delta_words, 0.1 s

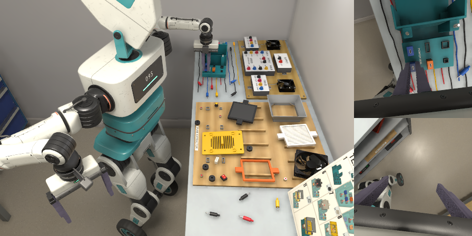R -309 766 445, 0 100 0, -79 0 -61, 128. L 108 942 1381, 1 100 0, 99 0 -16, 14. Base. Camera 993, -4 69 72, 100 6 0

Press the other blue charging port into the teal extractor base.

R right 2 up 2 away 1 tipaway 0 L down 2 tipaway 0 close 14 B500500500
